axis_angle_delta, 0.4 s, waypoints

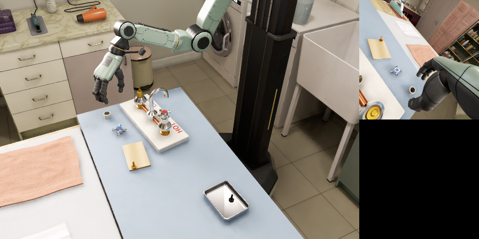R 708 46 115, 1 0 -100, 91 41 1, 72, tips 20 11 149, 31 101 150, 8 102 150, -13 48 79. Base. Camera 1003 1190 957, -36 -67 -65, -88 47 0

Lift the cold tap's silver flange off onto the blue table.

position: -10.7 2.2 3.0; rotation: 0.02 0.03 -1.00 16.4; gripper: 7.5; thumb: 0.0 -0.2 0.0; index: 0.0 0.1 0.0; middle: 0.0 0.1 0.0
base: 0.0 0.0 0.0
